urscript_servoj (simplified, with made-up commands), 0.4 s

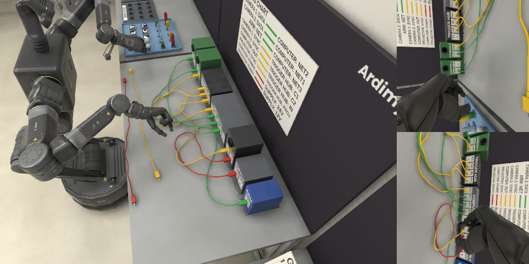R joints 136 86 -119 124 56 -59 -7, 490 -424 992, 42 -57 -71, 80 60 -2, 10, tips 15 29 124, 15 65 125, 6 44 74, -10 40 66, -21 39 59. L joints 131 36 -112 136 56 -89 53, 444 167 992, 36 61 -71, -85 52 2, 10, tips 15 -29 125, 15 -65 126, 6 -43 74, -10 -40 66, -21 -40 59. Torso joints 213. Base. Camera 458 -1075 1777, 15 61 -78, 97 -23 0
right: servoj([2.3792, 1.5055, -2.0854, 2.1597, 0.9783, -1.0276, -0.1143])
right: rq_move(228)
right: set_thumb([0.015, 0.029, 0.124])
right: set_index([0.015, 0.065, 0.125])
right: set_middle([0.006, 0.044, 0.074])
right: set_ring([-0.010, 0.040, 0.066])
right: set_little([-0.021, 0.039, 0.059])
left: servoj([2.2822, 0.6363, -1.9501, 2.3752, 0.9826, -1.5614, 0.9280])
left: rq_move(228)
left: set_thumb([0.015, -0.029, 0.125])
left: set_index([0.015, -0.065, 0.126])
left: set_middle([0.006, -0.043, 0.074])
left: set_ring([-0.010, -0.040, 0.066])
left: set_little([-0.021, -0.040, 0.059])
set_torso([0.213])
set_base([0.000, 0.000, 0.0000])

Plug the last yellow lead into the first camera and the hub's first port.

right: servoj([2.3668, 1.6975, -2.0658, 2.1786, 0.8504, -1.1463, -0.0775])
right: rq_move(227)
right: set_thumb([0.016, 0.029, 0.124])
right: set_index([0.015, 0.064, 0.126])
right: set_middle([0.006, 0.044, 0.073])
right: set_little([-0.021, 0.039, 0.060])
left: servoj([2.2763, 0.3983, -1.9454, 2.3970, 1.2029, -1.8121, 1.3564])
left: set_thumb([0.015, -0.030, 0.125])
left: set_index([0.015, -0.064, 0.125])
left: set_ring([-0.010, -0.040, 0.065])
set_base([0.000, 0.000, 0.0001])
